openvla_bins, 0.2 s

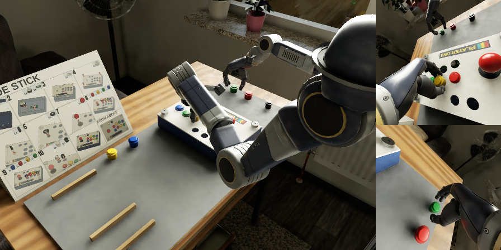R 192 -166 1302, -2 78 62, -80 -38 46, 45, tips 15 17 124, 24 77 126, 6 77 125, -10 40 66, -21 39 59. L 25 -33 1068, -2 78 62, -25 60 -76, 26, tips 15 -27 124, 24 -67 125, 7 -68 125, -10 -43 56, -22 -41 51. Base. Camera 715, 2 -78 -62

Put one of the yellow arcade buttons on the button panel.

128 133 132 128 128 128 105 128 131 128 128 124 128 128 125 128 128 128 128 128 128 128 128 127 128 128 128 128 88 128 131 128 128 126 128 128 125 128 128 128 128 128 128 128 128 128 128
